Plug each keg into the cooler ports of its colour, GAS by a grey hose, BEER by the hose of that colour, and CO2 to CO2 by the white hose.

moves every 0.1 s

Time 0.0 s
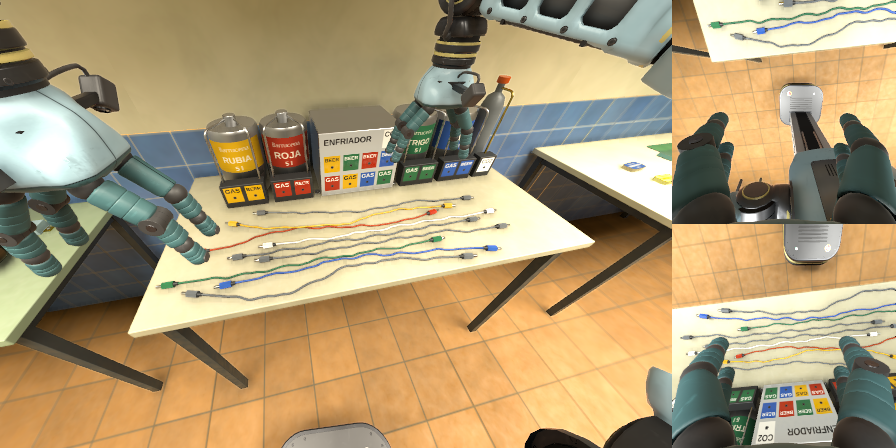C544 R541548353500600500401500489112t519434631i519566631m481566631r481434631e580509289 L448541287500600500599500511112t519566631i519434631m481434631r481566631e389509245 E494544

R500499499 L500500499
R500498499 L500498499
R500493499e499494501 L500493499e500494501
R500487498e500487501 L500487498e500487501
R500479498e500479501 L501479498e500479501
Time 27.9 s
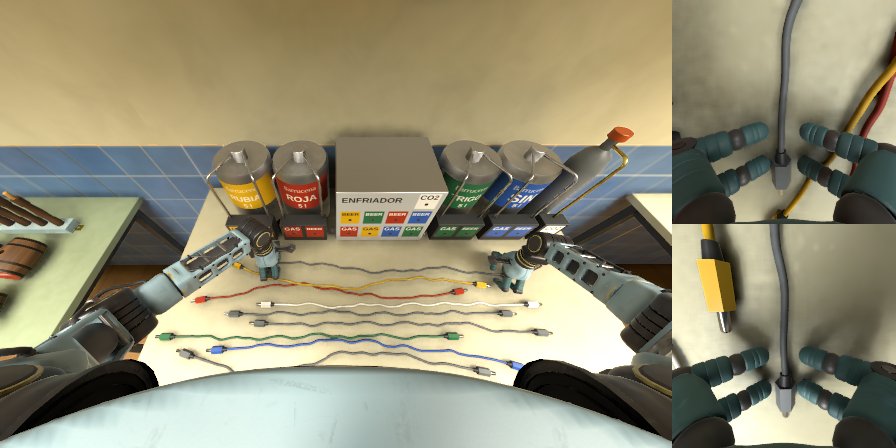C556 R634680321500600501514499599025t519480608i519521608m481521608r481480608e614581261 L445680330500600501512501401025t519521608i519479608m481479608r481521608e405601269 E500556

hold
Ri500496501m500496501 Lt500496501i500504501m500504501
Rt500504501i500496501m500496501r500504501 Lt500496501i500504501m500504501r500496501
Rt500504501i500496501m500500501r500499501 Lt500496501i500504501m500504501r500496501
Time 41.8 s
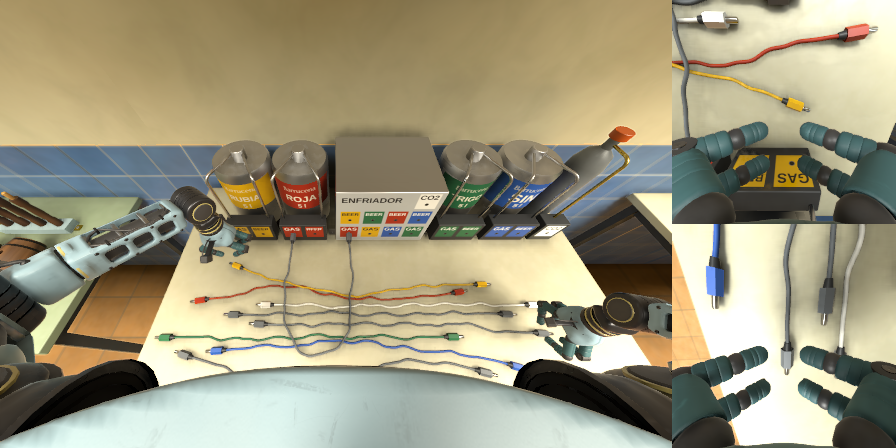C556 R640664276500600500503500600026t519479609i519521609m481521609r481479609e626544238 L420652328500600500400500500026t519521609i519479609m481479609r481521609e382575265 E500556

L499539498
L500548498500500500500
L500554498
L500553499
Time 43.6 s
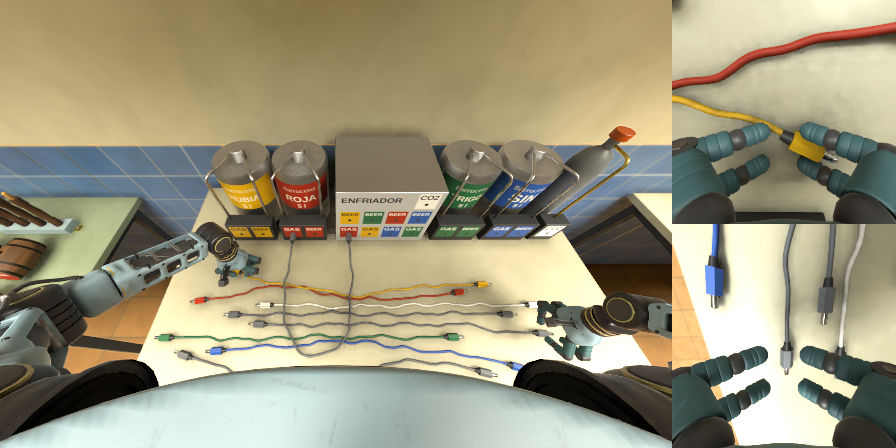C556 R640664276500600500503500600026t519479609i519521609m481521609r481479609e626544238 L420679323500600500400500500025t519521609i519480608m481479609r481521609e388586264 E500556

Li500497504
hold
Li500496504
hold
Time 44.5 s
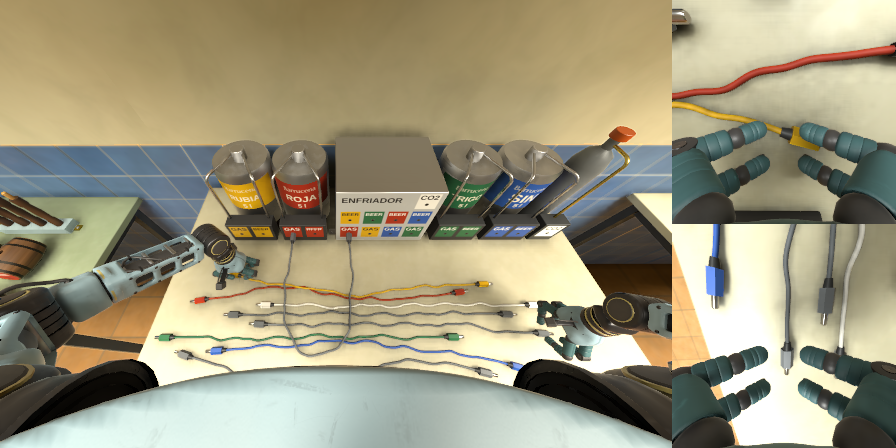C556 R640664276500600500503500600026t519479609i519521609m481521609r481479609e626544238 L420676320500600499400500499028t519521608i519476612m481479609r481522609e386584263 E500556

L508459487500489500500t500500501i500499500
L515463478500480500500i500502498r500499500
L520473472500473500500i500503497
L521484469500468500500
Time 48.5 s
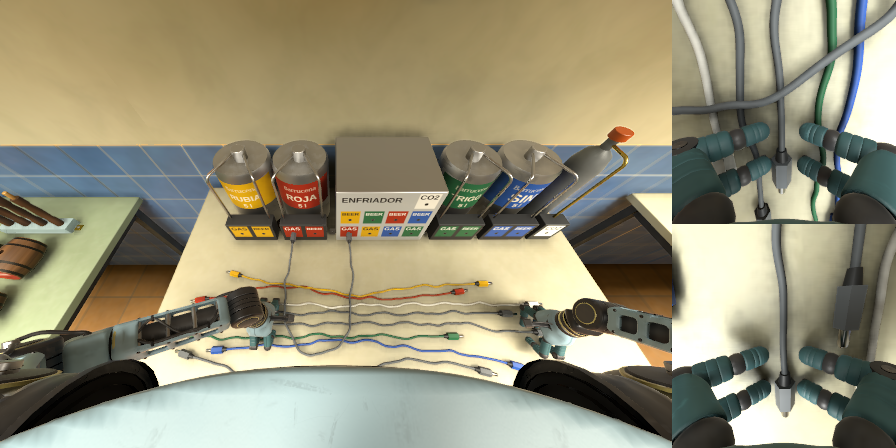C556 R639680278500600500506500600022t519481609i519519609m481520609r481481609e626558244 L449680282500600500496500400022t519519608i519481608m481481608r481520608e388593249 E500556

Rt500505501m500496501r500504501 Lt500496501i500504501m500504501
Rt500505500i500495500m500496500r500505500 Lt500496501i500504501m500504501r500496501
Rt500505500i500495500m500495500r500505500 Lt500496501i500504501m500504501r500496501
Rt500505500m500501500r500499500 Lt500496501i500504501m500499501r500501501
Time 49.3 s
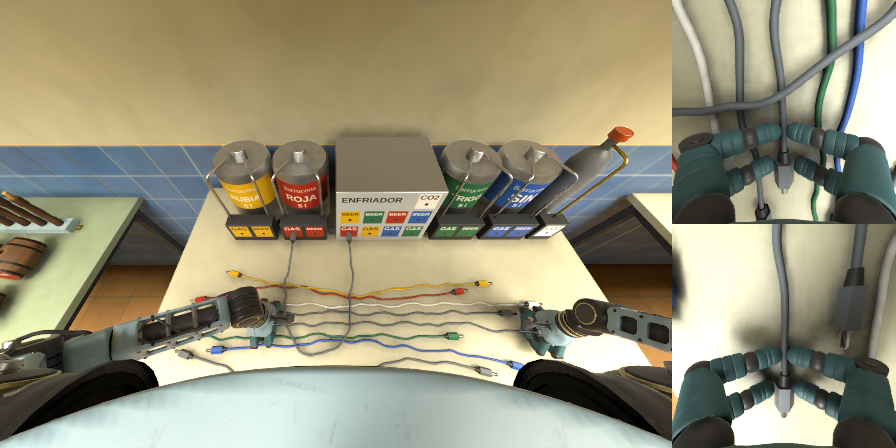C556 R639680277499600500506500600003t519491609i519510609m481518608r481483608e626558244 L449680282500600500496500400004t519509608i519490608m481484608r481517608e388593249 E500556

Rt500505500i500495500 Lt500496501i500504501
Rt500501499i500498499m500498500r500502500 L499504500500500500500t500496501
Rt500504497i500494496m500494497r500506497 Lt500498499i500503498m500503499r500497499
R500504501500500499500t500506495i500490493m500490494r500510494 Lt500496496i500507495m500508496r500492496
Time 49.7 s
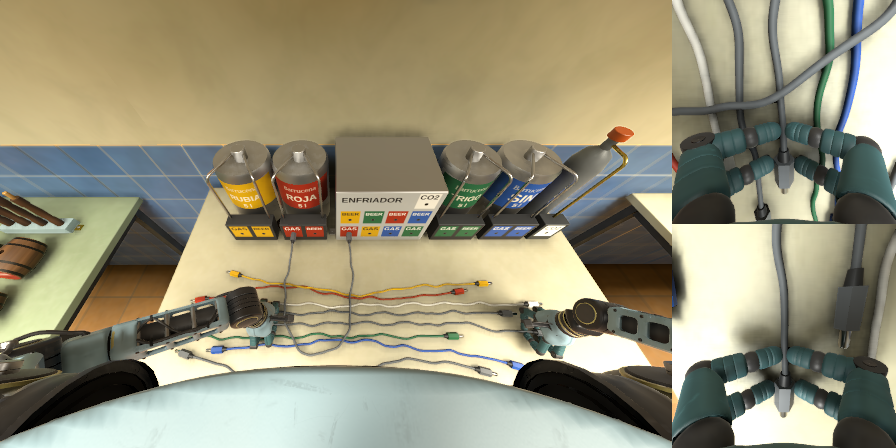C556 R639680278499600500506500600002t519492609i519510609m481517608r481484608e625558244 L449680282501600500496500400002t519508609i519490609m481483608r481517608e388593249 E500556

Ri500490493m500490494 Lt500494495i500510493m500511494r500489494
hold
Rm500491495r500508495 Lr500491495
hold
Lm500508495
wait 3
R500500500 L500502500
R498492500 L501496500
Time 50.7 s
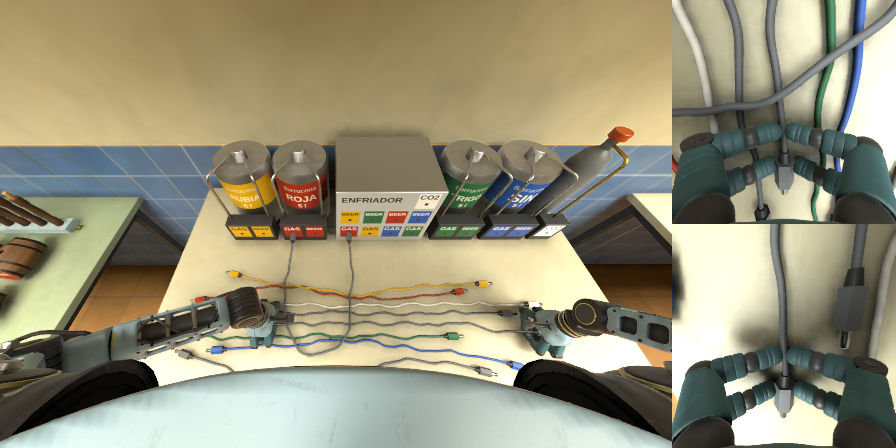C556 R639680277500600500506500600002t519492608i519510608m481516608r481485608e625558243 L449680282501600500496500400001t519508608i519490608m481485608r481516608e388593249 E500556

R494480502 L503487500
R487464507500496499500 L505473503500501500500
R478455514500490500500 L504462507500504500500
R467459527501480500500 L498462521500510500500
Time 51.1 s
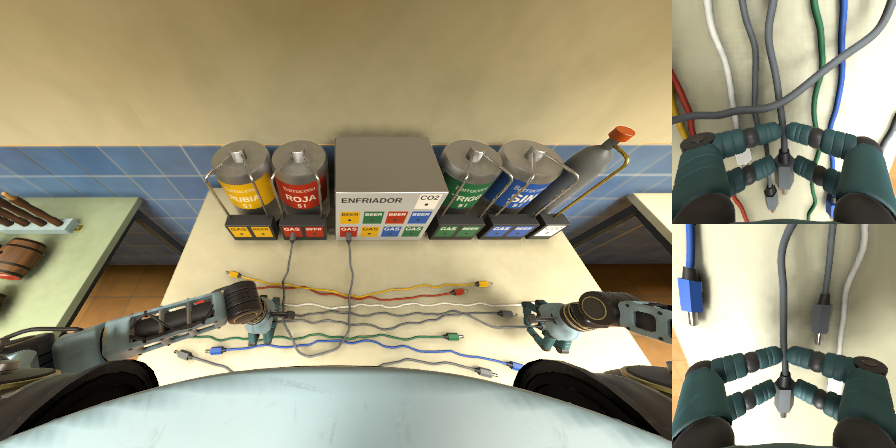C556 R634669280500600500499500600002t519492609i519510609m481516608r481485608e626550240 L450671283500600500493500400001t519508609i519490608m481485608r481516608e386591249 E500556

R457470541501471500500 L491468536500516500500
R450484552501467499500 L486479547500522501500
R447493558500467499500 L484487551501526501500
R445498559500469500500 L484493549501528501500
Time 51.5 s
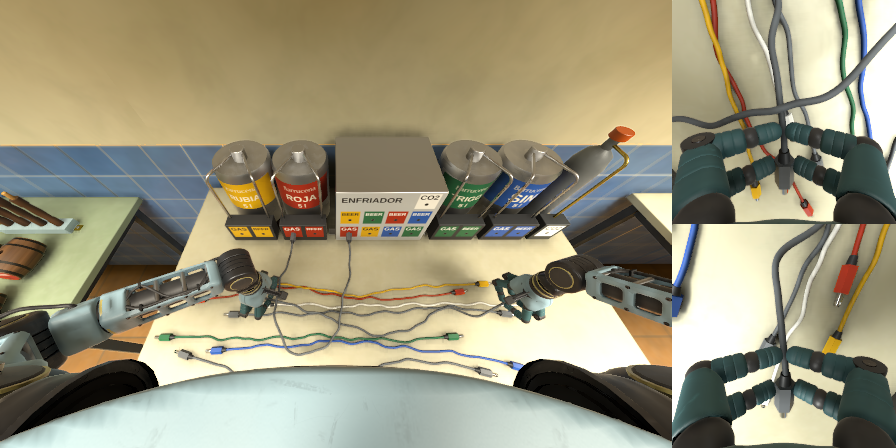C556 R618663298501600501462500593002t519492609i519510609m481516608r481485608e626552242 L446664298500600500468500405001t519508609i519490608m481485608r481516608e385588256 E500556

R443499557501470500500 L484496545501528500500
R439499551501470500500 L484497541501528500500
R435499545502470499500e484538535 L484499538501528500500
R430499539501471499500e481534536 L483499535501528501500
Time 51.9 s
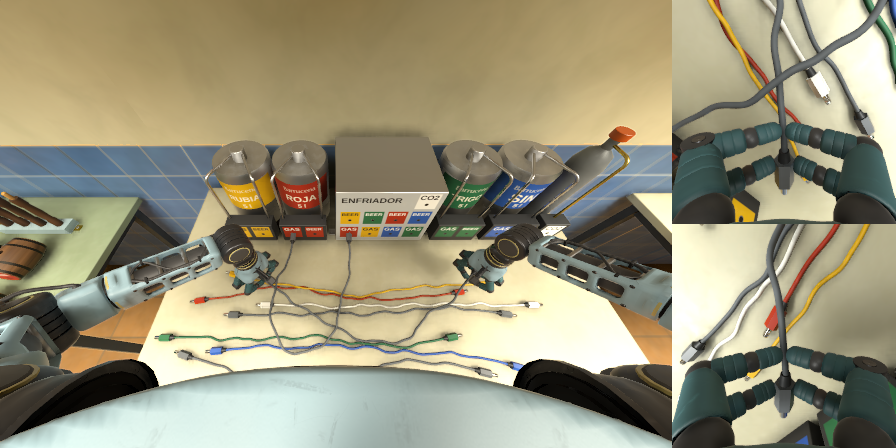C556 R597663315501600502432499573002t519492609i519510609m481516608r481485608e622567252 L441663313500600501438501421001t519508609i519490608m481485608r481516608e387586262 E500556

R427499534502472499500 L481500532501528501500
R425499528501473500500 L479500527501529501500
R423499523501474500500 L477500523502529500500
R422499519501475500500 L475500519502529500500
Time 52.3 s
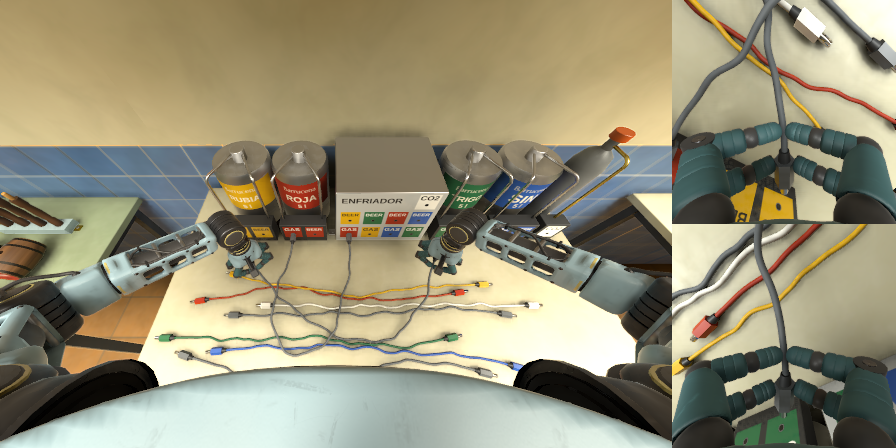C556 R571663325501600503412499548002t519492609i519510609m481516608r481485608e614578265 L434663322500600502415501447001t519508609i519490608m481485608r481516608e387584265 E500556

R421500516501475500500 L473500517501528501500
R421501515501475500500 L472503516501528501500
R423505515501475500500 L471507516501528501500
R430511514501477500500e452516534 L471513516501526501500
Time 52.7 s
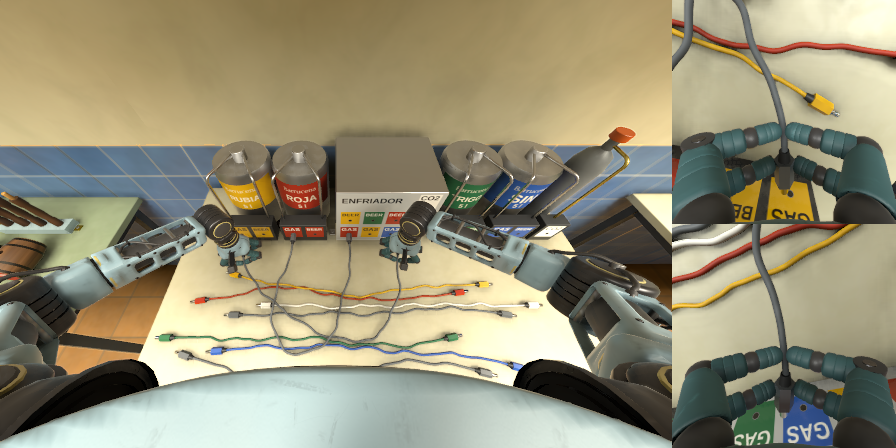C556 R544664331500600503402500519002t519492609i519510609m481516608r481485608e600587277 L424665328500600503402500478001t519508609i519490608m481485608r481516608e387582266 E500556

R440517511501480500500 L472517515501523501500
R455519508501484500500 L478518511501517501500
R470517505501489500500 L484516508501511501500
R484511503501494500500 L491510504501506500500
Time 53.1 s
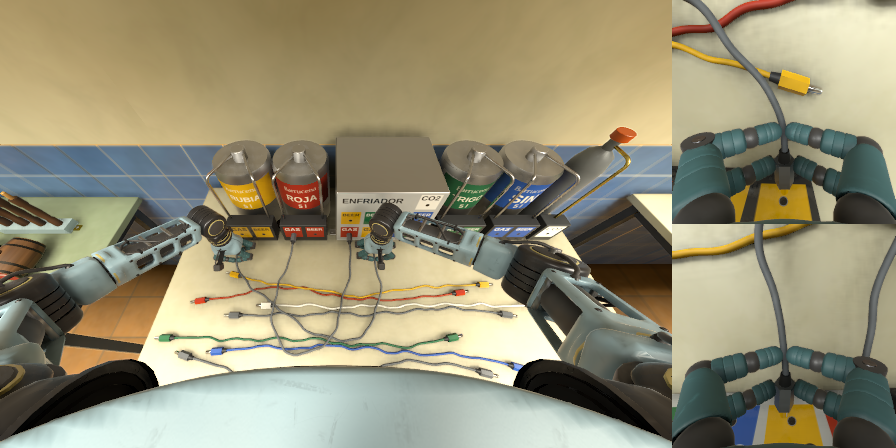C556 R529670334500600504400500501002t519492609i519510609m481516608r481485608e586590285 L417671333500600504400500498001t519508609i519490608m481485608r481516608e388583267 E500556

R494505500
hold
hold
hold
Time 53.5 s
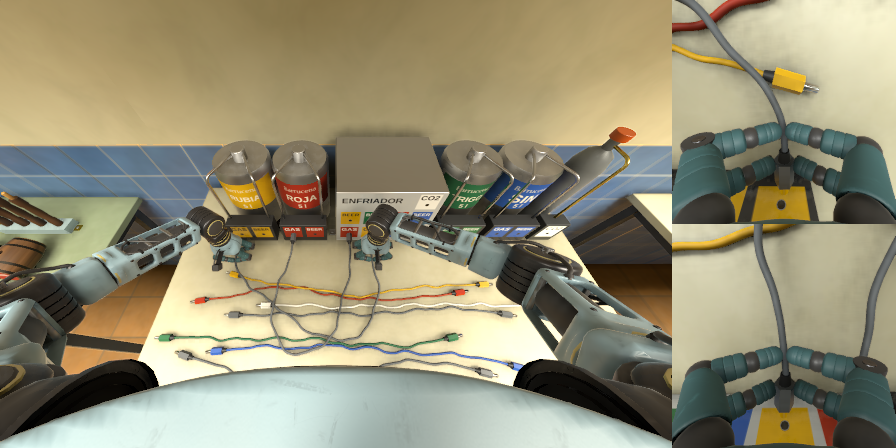C556 R528671334500600504400500500002t519492609i519510609m481516608r481485608e584591286 L416672333500600504400500499001t519508609i519491608m481485608r481516608e388583267 E500556

hold
hold
L502499499
R502500499
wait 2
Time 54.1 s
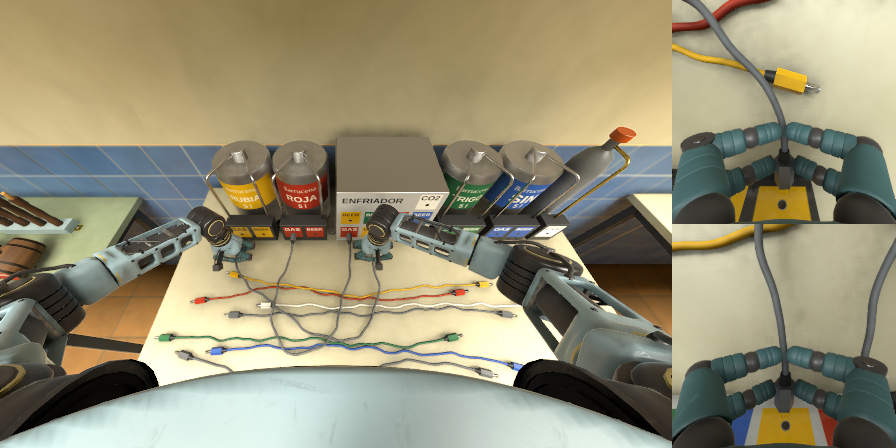C556 R528671334500600504400500500002t519492609i519510609m481516608r481485608e584591285 L416672333500600504400500499001t519508609i519491608m481485608r481516608e388583267 E500556

L501499499
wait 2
R500499504500498500500 L501499504
R501499508500496500500 L502498508
R501499511500496500500 L502498511e507500511
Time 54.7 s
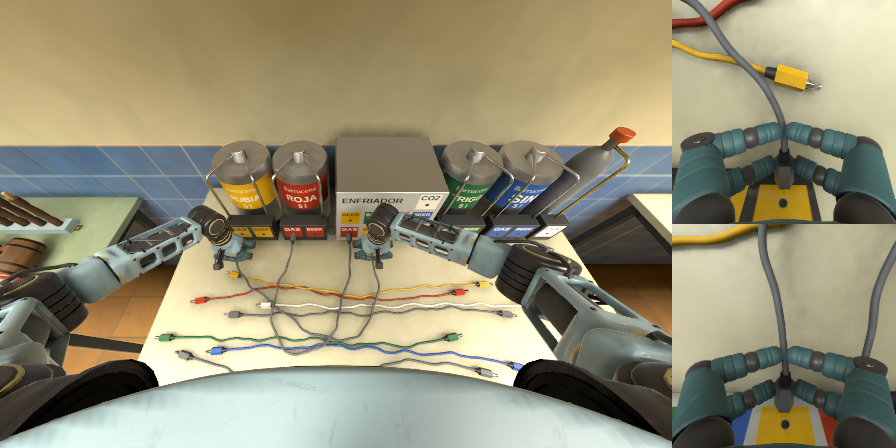C556 R528671336500600504400500498002t519492609i519510609m481516608r481485608e583591286 L417672334500600504400500499001t519508609i519491608m481485608r481516608e389584268 E500556

R501500510500496500500 L502498510
R500499509 L501499509
R500499508 L500499508
R501499507 L500499508
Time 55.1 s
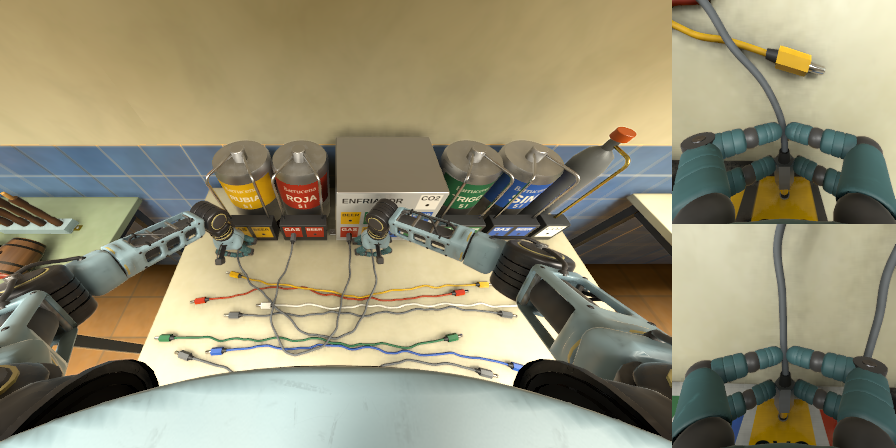C556 R528671339500600504400500494002t519492609i519510609m481516608r481485608e581590287 L417672338500600504400500499001t519508609i519491608m481485608r481516608e391584271 E500556

R501499507 L501499508
R500499508 L501499508
R500499509 L500498508
R500499509 L501498509
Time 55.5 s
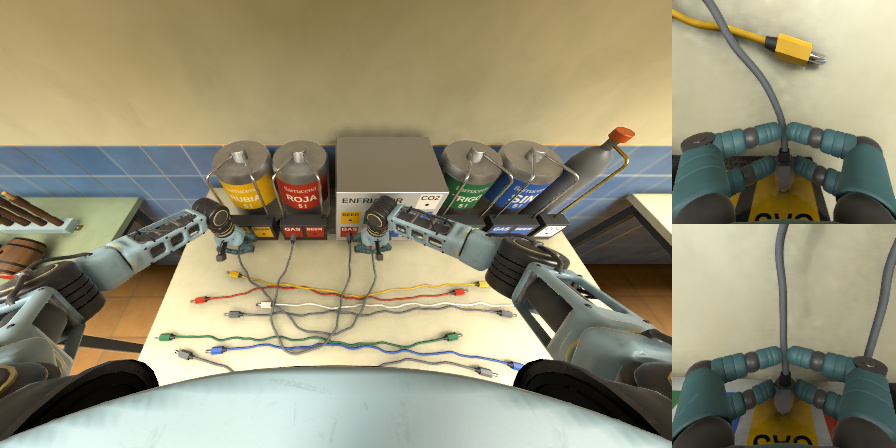C556 R528671342500600504400500494002t519492609i519510609m481516608r481485608e579590289 L417672341500600504400500499001t519508609i519491608m481485608r481516608e393584274 E500556

R501500509 L501499510
hold
hold
hold
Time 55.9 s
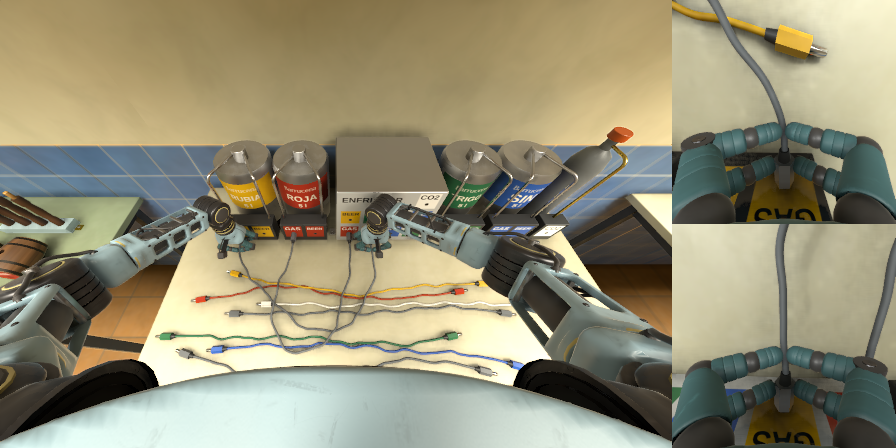C556 R528671344500600504400500494002t519492609i519510609m481516608r481485608e578590291 L417671343500600504400500499001t519508609i519491608m481485608r481516608e394585276 E500556

hold
R501499506t500510493i500485488m500486490r500514491 L500499505t500490492i500514488m500514490r500486490
R501498507t500514488i500479480m500480483r500519483 L500499506t500486487i500520481m500520483r500480483
R500498509t500514487i500479479m500479482r500520482 L501499508r500479482
R500498511 L501498510i500520481
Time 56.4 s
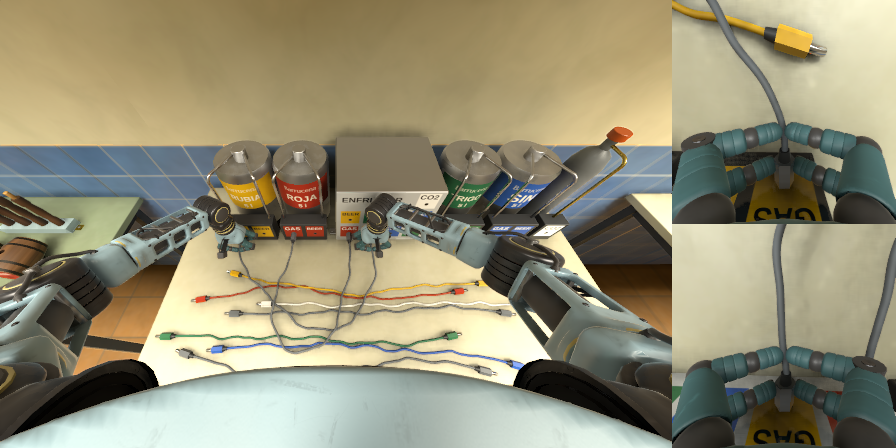C556 R528671345500600504400500494001t519492608i519509609m481515608r481486607e578590291 L417671344500600504400500499001t519508609i519491608m481486607r481515608e394585276 E500556

R500499513r500519483 L501499512t500486487
R501499513 L501499513
R501500511 L501500511
hold
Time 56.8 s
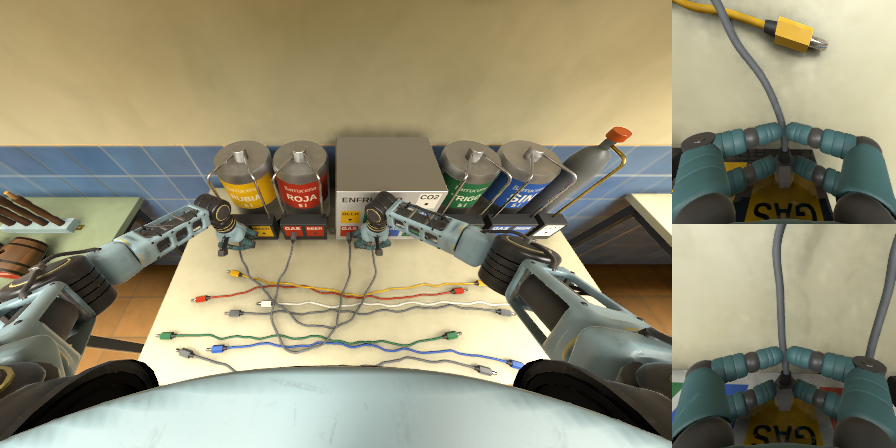C556 R528671347500600504400500494001t519492608i519509609m481515608r481486608e576590292 L417671346500600505400500499001t519508609i519491608m481486607r481515608e395585278 E500556

R500499507 L501500506
R500499503 L501500503
L501500502
hold
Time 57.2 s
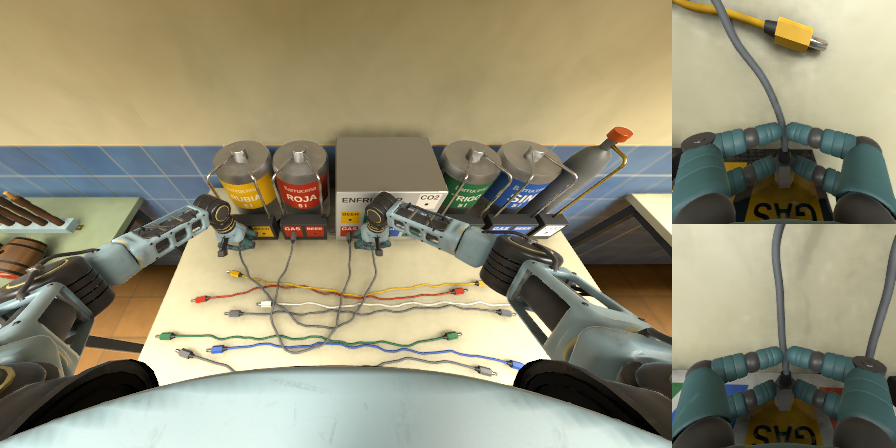C556 R528671345500600504400500494001t519492608i519509609m481515608r481486608e577590291 L416671344500600505400500499001t519508609i519491608m481486607r481515608e394585276 E500556

hold
hold
R501499503t500512489i500482482m500482484r500517485 L501500502t500488489i500518483m500518485r500481484
Rt500503495i500492491m500490492r500509493 Lt500497495i500508493m500509493r500490493
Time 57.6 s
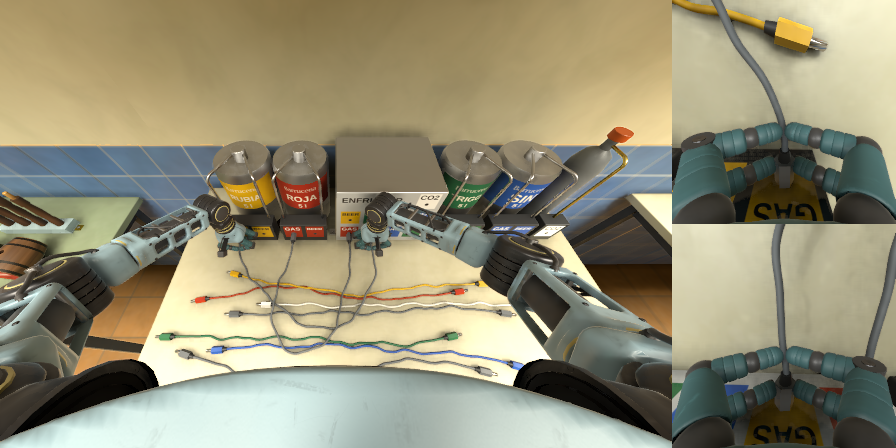C556 R528671345500600504400500494001t519492608i519509609m481515608r481486608e577590291 L417671344500600505400500499001t519508609i519491608m481486607r481515608e394585276 E500556

Rt500491500i500506499m500501499r500497500 Lt500509500i500494500m500498500r500501500
Rt500487501i500512501m500506501r500493502 Lt500513500i500488501m500493501r500506501
Rt500486502i500514501m500506501r500492501 Lt500514501i500486502m500492502r500506501
Rt500492501m500506501r500493501 Lt500508501m500493501r500506501
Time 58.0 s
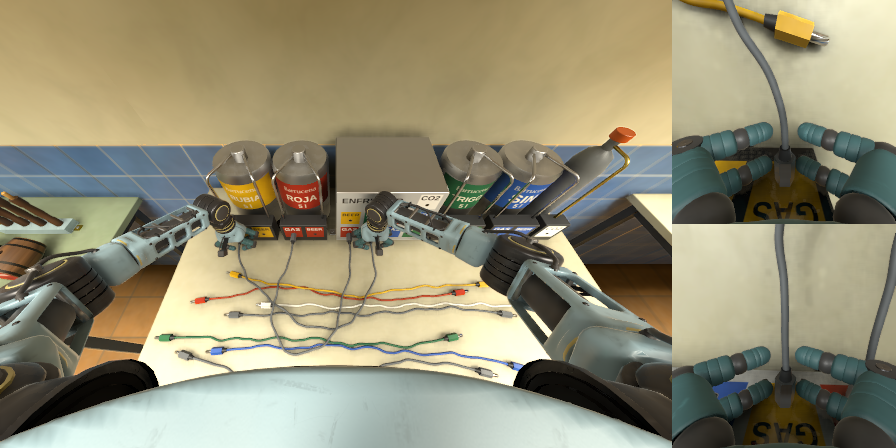C556 R528671345500600504400500494024t519479609i519519609m481520609r481480609e577590289 L417671344500600504400500499024t519521609i519481609m481480609r481520609e395585275 E500556

R501499497t500498501i500504501m500503501r500497501 L501499497t500502501i500496501m500497501r500503501
Rm500501500 L500498495i500499500r500501500
R501499495t500501500m500499500r500501500 Lt500499500m500501500r500499500
R500498496i500499500 L501497497
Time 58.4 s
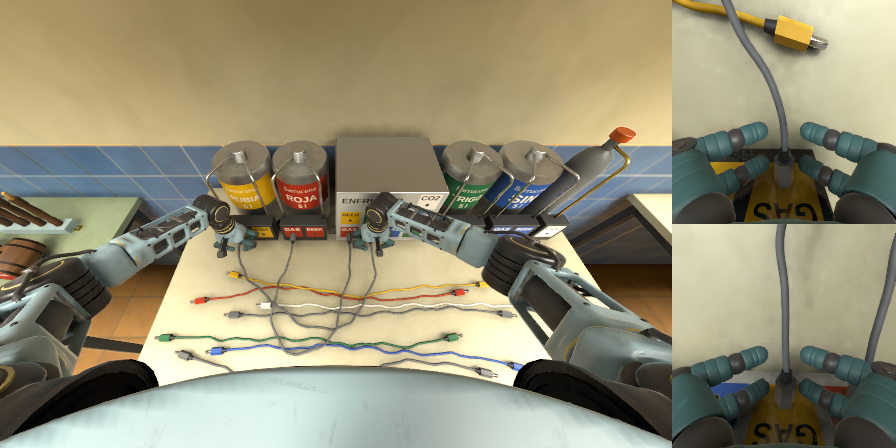C556 R528671344500600504400500495027t519479609i519522609m481522609r481478609e578590289 L417671343500600504400500499027t519521609i519478609m481478609r481522609e394584275 E500556

R500490495 L501491496
R502481492500501500500 L501483493
R512473482500506501500 L501475484499496500500
R524472471500513501500 L502471475499491500500
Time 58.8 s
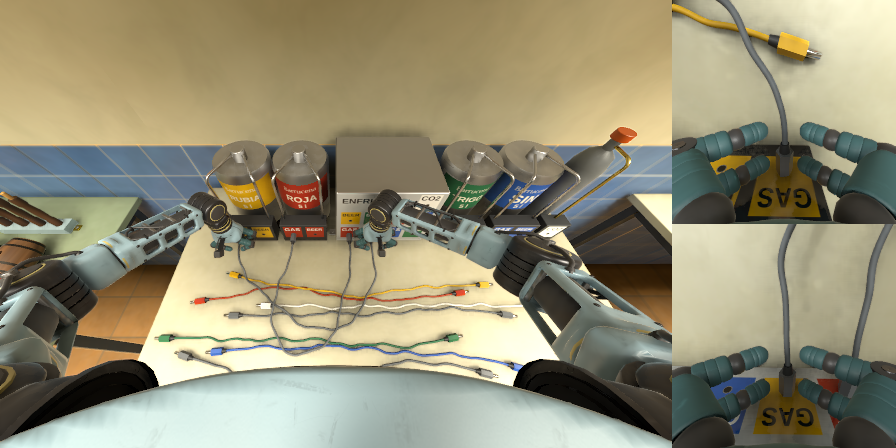C556 R530664340500600504400500498026t519479609i519521609m481521609r481479609e583589288 L417666339500600504400500497026t519521609i519478609m481479609r481521609e391582272 E500556

R539478464499522501500 L503474467499483500500
R551485464499529501500 L504481467499477500500
R559493471498534500500 L504490474499473499500
R562496481498535501500e540485470 L504495484499472499500
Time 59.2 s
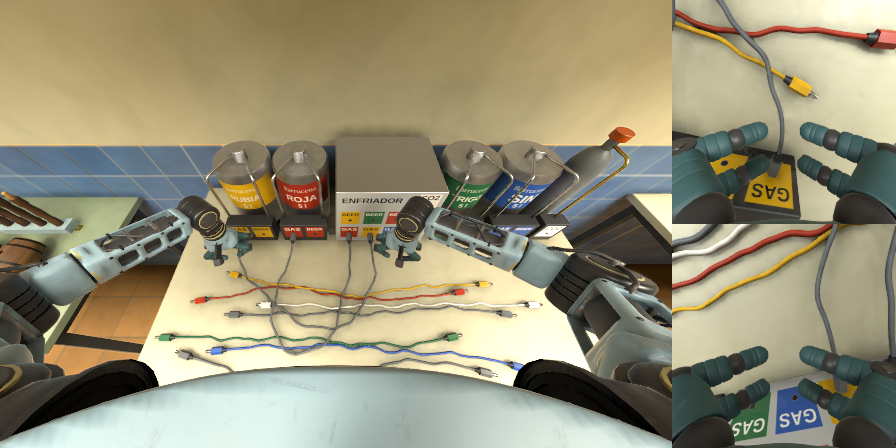C556 R547659330500600504405499532026t519479609i519521609m481521609r481479609e599586279 L418659330499600503405500470026t519521609i519478609m481479609r481521609e384578266 E500556

R562499488498536501500 L504498492499472499500
R562500490499536501500 L503499495499472499500
R562500487499536500500 L503500495499471499500
R563499484499535500500 L503499493499471499500
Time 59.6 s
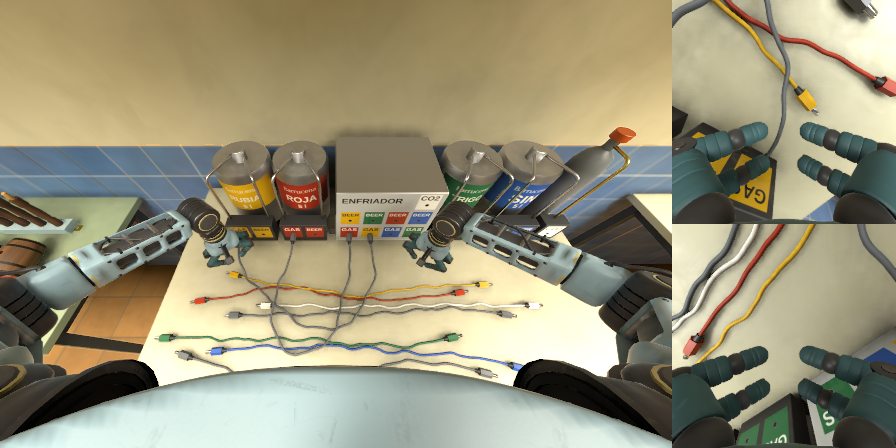C556 R568659326500600502427498568026t519479609i519521609m481521609r481479609e611580268 L419659328500600502420501440026t519521609i519478609m481479609r481521609e384579264 E500556

R563499481499535500500 L503499490499471499500
R563499480499535500500 L503500488499472500500
R563501478499535500500 L503501485499472500500
R563502477499534501500 L503503484499472500500
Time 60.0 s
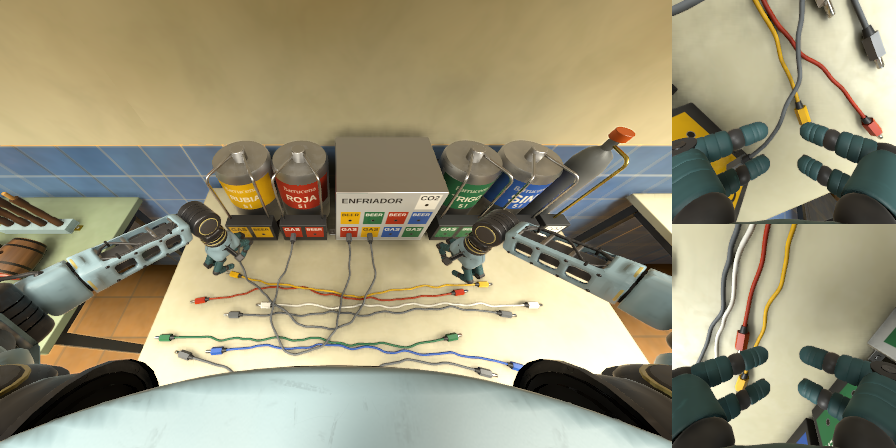C556 R587659320500600501457499590026t519479609i519521609m481521609r481479609e619572258 L420659325500600501442500419026t519521609i519478609m481479609r481521609e383579262 E500556

R559506478499532501500 L503506483499474499500e496498494
R553509479499528500500 L503509484499477499500
R542512483499521500500 L502511486499482499500
R531511488500515500500 L501512488500487499500
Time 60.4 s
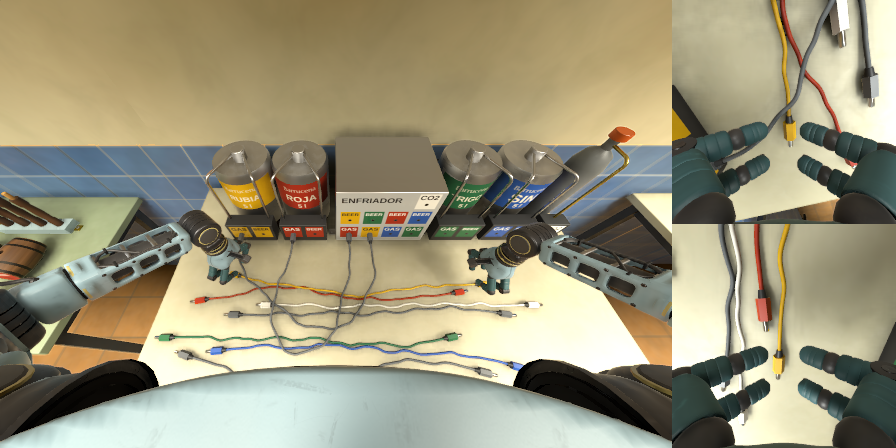C556 R607663313499600500492500600026t519479609i519521609m481521609r481479609e623566251 L421663319500600499469500405026t519521609i519478609m481479609r481521609e382579260 E500556

R517508493500508500500 L500509492500493500500
L500504496500497500500
L500501498
hold
hold
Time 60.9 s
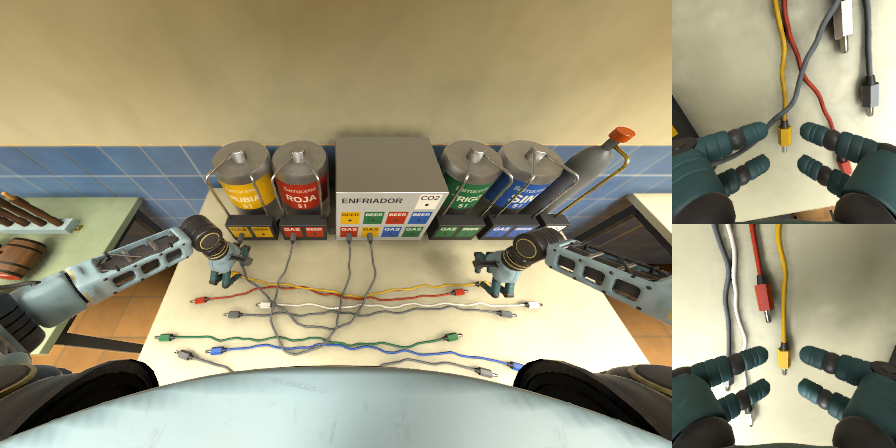C556 R611664312499600500497500600026t519479609i519521609m481521609r481479609e623565250 L421664318500600499473499404026t519521609i519478609m481479609r481521609e382579259 E500556

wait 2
R499499499 L499500499
hold
R499499500
R499499500
hold
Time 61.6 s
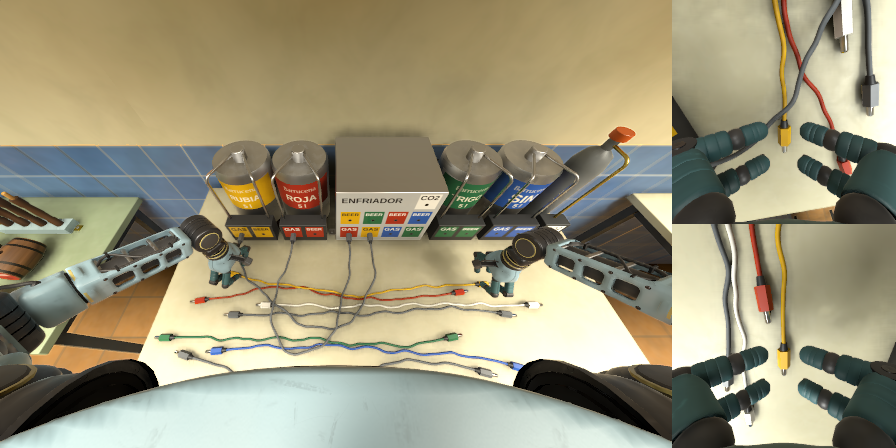C556 R610664312500600500497500600026t519479609i519521609m481521609r481479609e623565250 L421665318501600499473499404026t519521609i519478609m481479609r481521609e382579259 E500556

hold
R500508498 L492500501
R501518498 L483502502
R502531498500501499500 L472503504501499500500
R502537499 L466505505
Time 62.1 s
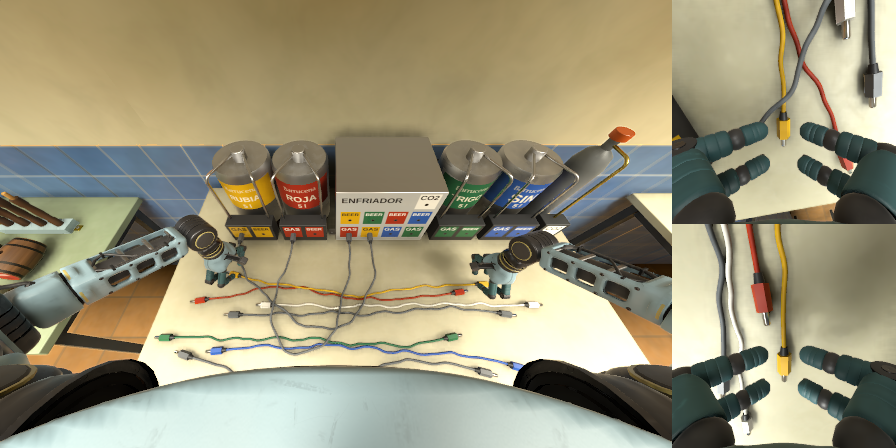C556 R611669312500600500497500600026t519479609i519521609m481521609r481479609e622569252 L416665319500600499473499404026t519521609i519478609m481479609r481521609e381578259 E500556

R501534499 L464508506
R499525499 L465513506
R497513499e496507506 L476522504
R496506499 L488529502
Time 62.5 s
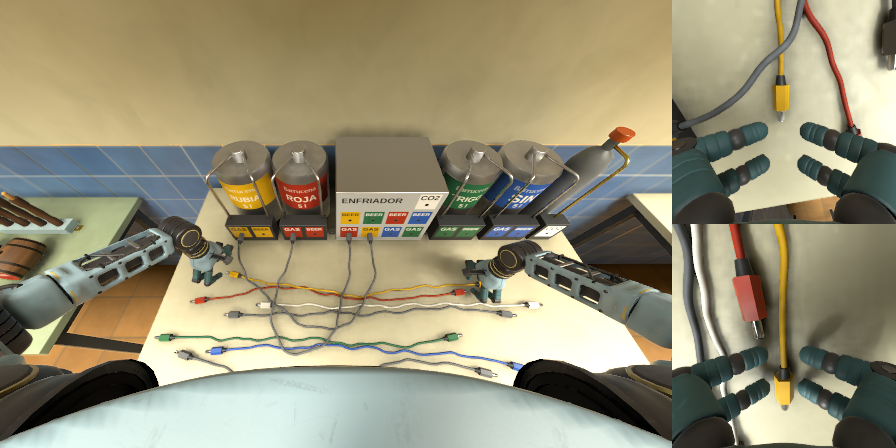C556 R611679312500600500498500600026t519479609i519521609m481521609r481479609e619575254 L405669321501600500474500403026t519521609i519478609m481479609r481521609e381578258 E500556

R497503499 L497529499
R499504499 L501523498
R499504499 L505513497
L510506497
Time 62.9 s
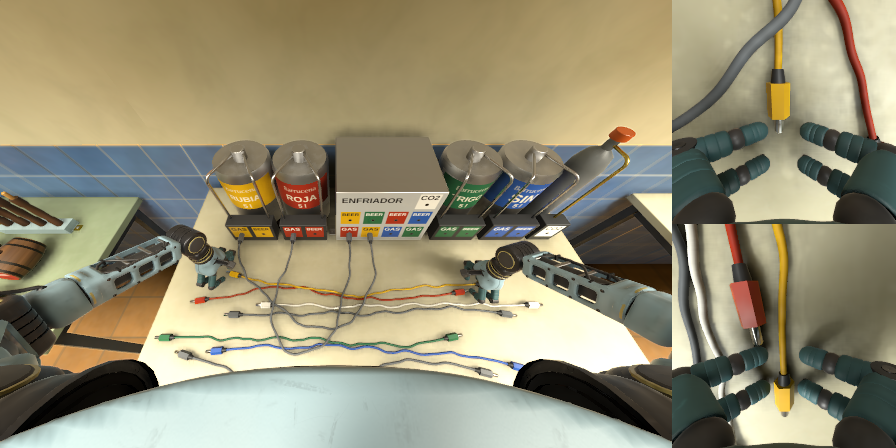C556 R610680312500600500498500600025t519479609i519521609m481521609r481479609e619575255 L404678321501600500474500403026t519521609i519478609m481479609r481521609e384583259 E500556

L517502496
L522501495
Rt500500501r500500501 L525501494
Ri500501501m500501501 L526501494i500501500
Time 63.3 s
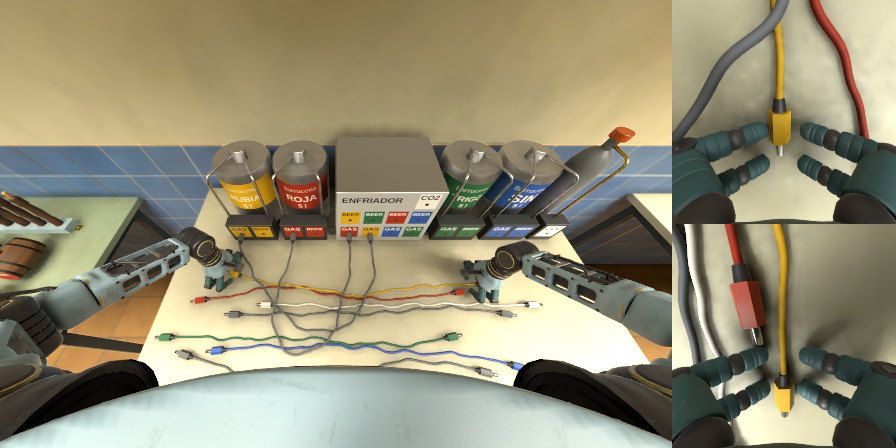C556 R610680312500600500498500600025t519479608i519521608m481521608r481479608e619575255 L411679320501600500474500403026t519521609i519478609m481479609r481521609e385584260 E500556

L527501494
R500503499 L526502494
Rt500499501 L521502494
Rt500499502i500501502 L514502496500500501500
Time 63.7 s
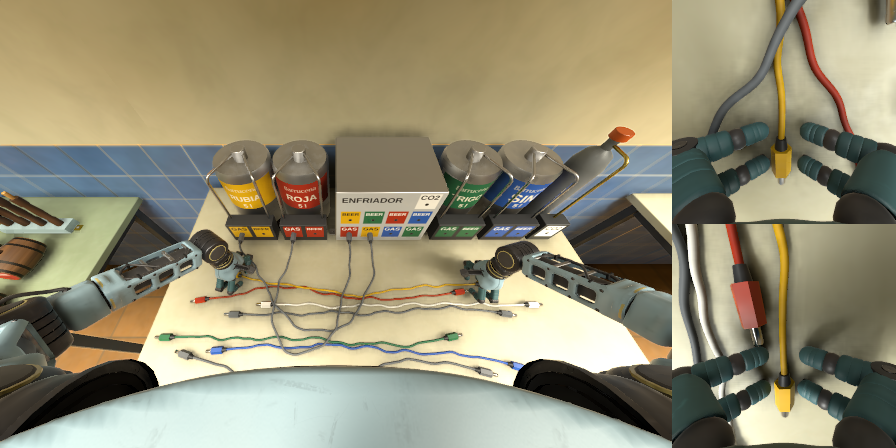C556 R610680312500600500498500600025t519480608i519521608m481521609r481479609e619575255 L419680318501600500474500403026t519521609i519479609m481479609r481521609e386586260 E500556

Rm500501502 L509503497
Rr500499502 L504504499
Rt500498502 L502504499
hold
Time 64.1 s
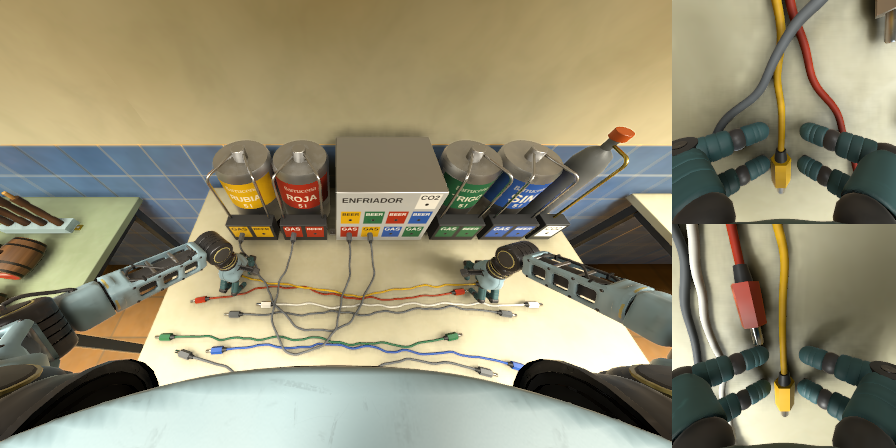C556 R610680313500600500498500600025t519480609i519521609m481521609r481479609e619575255 L421680318500600501475501403025t519521609i519479609m481479609r481521609e387587261 E500556

Rr500499501
Li500499501r500501501
Lt500500501
Rt500504501i500495501m500495501r500505501 Lt500496501i500504501m500505501r500496501
Rt500505500i500495500m500495500r500505500
Ri500495500m500495500r500505500 Lt500496501i500505501r500496501
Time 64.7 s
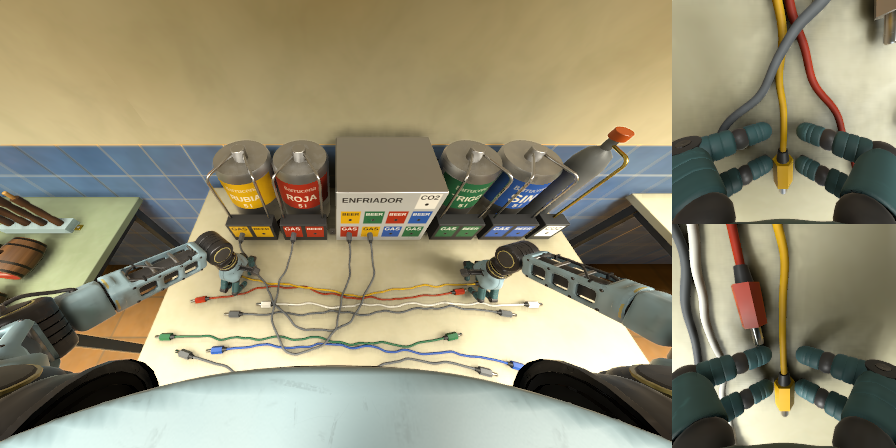C556 R610680313500600500498500600018t519483609i519517609m481517609r481483609e619575256 L421680318500600501475501403019t519518609i519482609m481482609r481518609e387587261 E500556

Rt500505500i500495500m500495500r500505500 Lt500495500i500505500m500505500r500496500
Rt500505500i500495500m500499500r500501500 Li500505500m500505500r500495500
Rt500505500i500495500 Lt500495500i500505500m500499500r500501500
Rt500505500i500495500r500499500 Lt500496500i500505500m500499500
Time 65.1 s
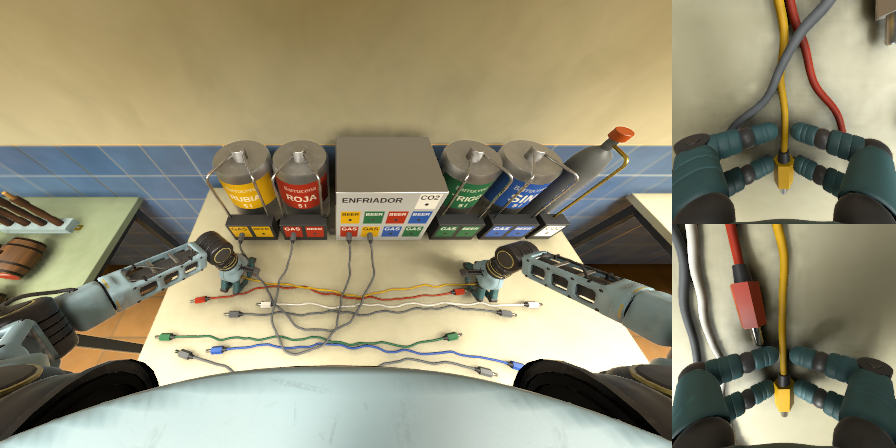C556 R610680313501600500498500600007t519489609i519512609m481516609r481484609e619575255 L421680318500600501475501403008t519512608i519488608m481484609r481516608e387587261 E500556

Rt500505500i500495500 Lt500496500i500505500
Ri500495500 Lt500496501i500504501r500501501
Rt500504500i500495500 Lt500496501i500504501
Rt500501499i500499499m500499499r500501499 Lt500496501i500504501
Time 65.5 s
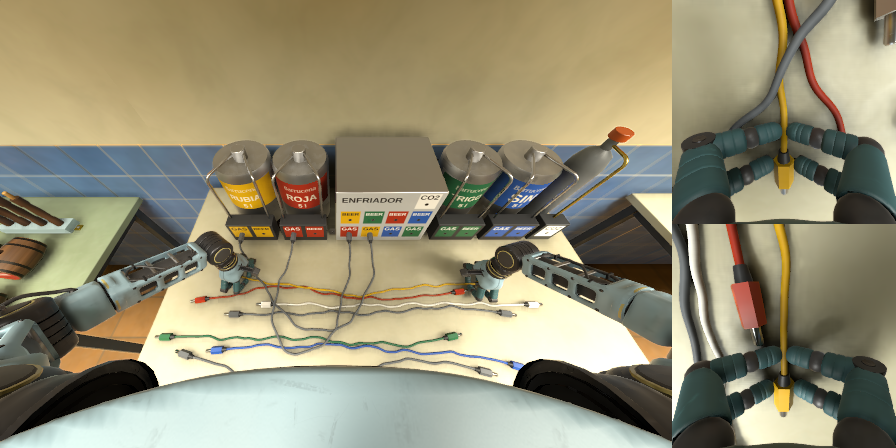C556 R610680313500600500498500600002t519491609i519510609m481517609r481483609e619575256 L421680318500600501474501403002t519509609i519491609m481483609r481517609e387587261 E500556

Rt500503498i500495497m500494497r500506497 Lt500499500i500502499m500502500r500499500
Rt500505496i500491494m500490495r500510495 Lt500497497i500506496m500506497r500494497
Rt500506496i500490493m500490494r500510494 Lt500495496i500509494m500510495r500490495
Lt500494495i500510493m500510494r500490494
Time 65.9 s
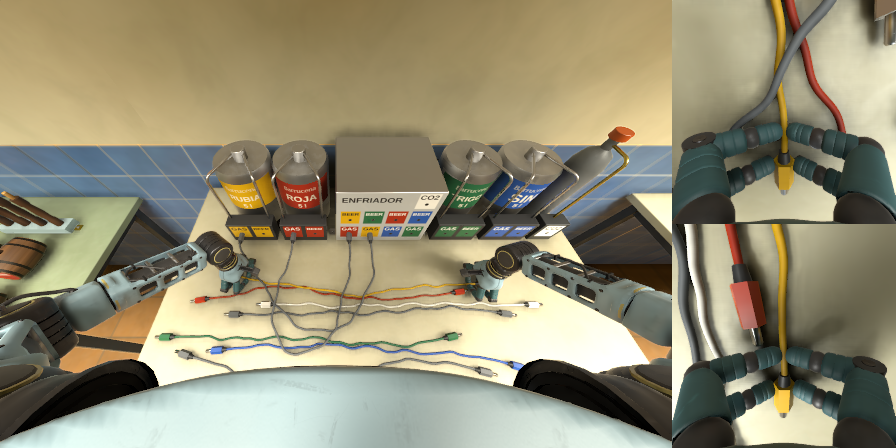C556 R610680313500600500498500600002t519491608i519509608m481515608r481485608e619575255 L421680318500600500474501403002t519509608i519491608m481485608r481516608e387587261 E500556

hold
Lt500494496
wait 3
R500501499 L500501500
R498493499 L501495499
R494482499 L503486499
R487466502500496500500 L506472499500502500500
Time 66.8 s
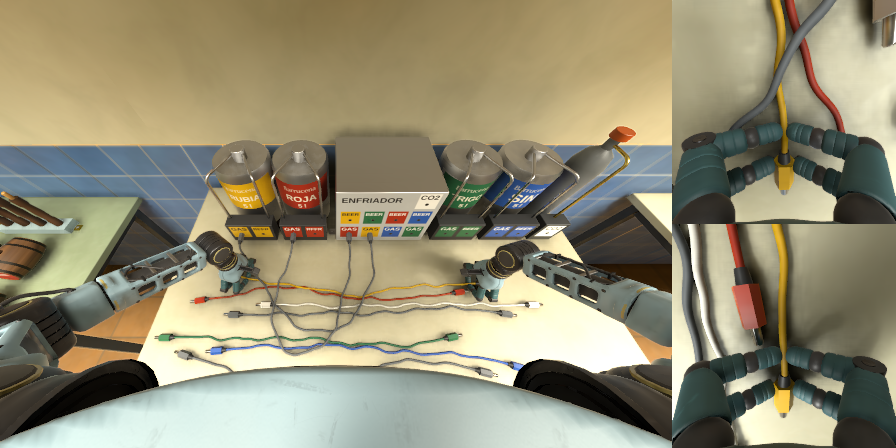C556 R609678312500600500498500600002t519491608i519509608m481515608r481485608e619574254 L422679317500600500475500403002t519509608i519491608m481485608r481515608e386586260 E500556

R479456504500491500500 L508462501500504500500
R468458511501481500500 L509460506500511500500
R458466517501473500500 L509464513500518501500
R450476523500467500500 L508473518500524501500e502492515
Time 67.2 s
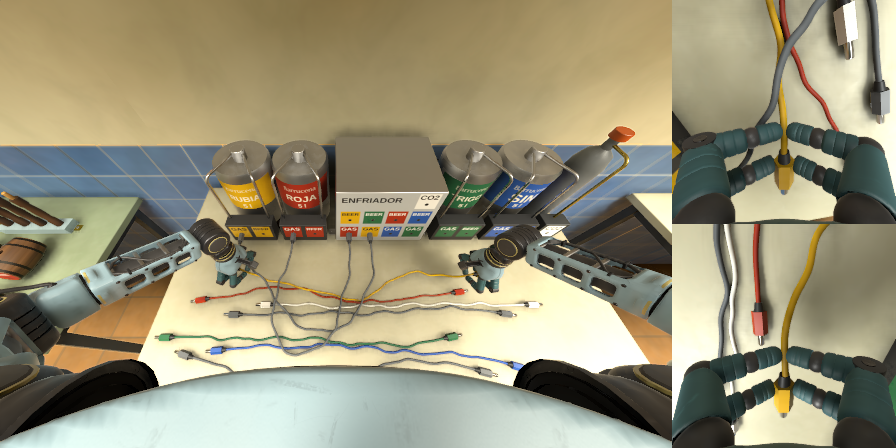C556 R600664316501600501480499598002t519491608i519509608m481515608r481485608e621569254 L425666319500600501464501407001t519509608i519491608m481485608r481515608e384582261 E500556

R446481526500465499500 L507481519500526501500
R442483526500464499500 L505487517500527500500
R438483523501465499500 L505490515501527500500
R433483519501466500500 L505493512501527500500
